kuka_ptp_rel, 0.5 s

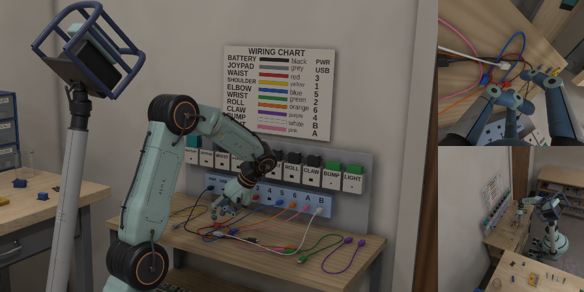R joints 18 1 108 36 72 -124, 405 13 70, 0 53 -85, 1 85 53, 38, tips 0 28 103, 22 13 147, -23 13 147. Torso joints 48. Base. Camera -941 -800 652, 83 51 -22, 53 -85 1

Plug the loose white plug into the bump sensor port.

PTP_REL {A1 -0.29, A2 1.15, A3 0.82, A4 0.44, A5 -1.64, A6 -1.25}
GRIP(37.7)
